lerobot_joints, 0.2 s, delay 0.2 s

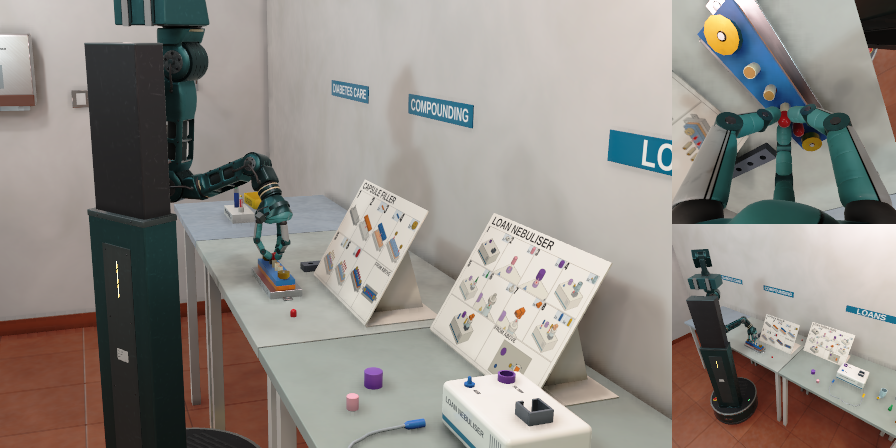R joints 73 -13 126 -17 -77 -155, 131 -274 83, 0 0 -100, 16 99 0, 11, tips 0 -13 151, 12 7 151, -13 7 151. Torso joints 800. Base. Camera -1369 -1661 655, 76 60 -23, 62 -79 0
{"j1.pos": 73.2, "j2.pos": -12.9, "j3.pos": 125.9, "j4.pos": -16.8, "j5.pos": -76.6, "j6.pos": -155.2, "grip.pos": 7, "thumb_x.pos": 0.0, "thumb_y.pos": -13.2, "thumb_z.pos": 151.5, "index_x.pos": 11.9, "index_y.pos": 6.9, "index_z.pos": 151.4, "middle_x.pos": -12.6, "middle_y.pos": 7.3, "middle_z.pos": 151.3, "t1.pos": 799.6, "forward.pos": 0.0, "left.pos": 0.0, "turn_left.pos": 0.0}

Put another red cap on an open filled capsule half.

{"j1.pos": 73.2, "j2.pos": -13.3, "j3.pos": 123.8, "j4.pos": -17.1, "j5.pos": -74.0, "j6.pos": -154.4, "grip.pos": 0, "thumb_x.pos": 0.0, "thumb_y.pos": -6.6, "thumb_z.pos": 148.2, "index_x.pos": 2.1, "index_y.pos": 1.6, "index_z.pos": 146.2, "middle_x.pos": -2.9, "middle_y.pos": 2.0, "middle_z.pos": 146.1, "t1.pos": 799.6, "forward.pos": 0.2, "left.pos": 0.0, "turn_left.pos": 0.0}
